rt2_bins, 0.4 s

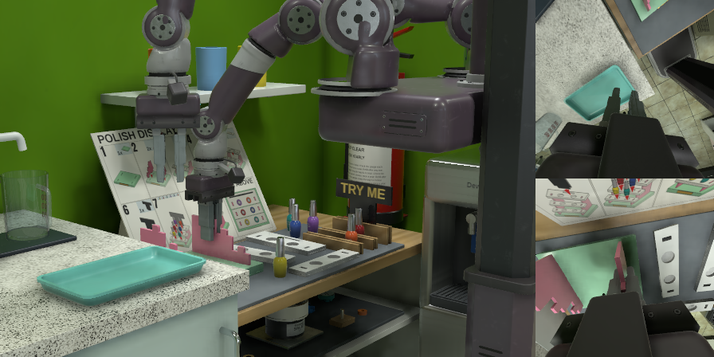R 485 82 73, 0 0 -100, 3 -100 0, 10. L 280 369 262, 0 0 -100, -69 -72 1, 19. Base. Camera -646 1193 493, 65 -74 -19, -75 -66 0

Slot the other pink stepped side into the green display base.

0 128 128 130 128 128 128 188 128 128 128 128 128 128 204 128 128 128
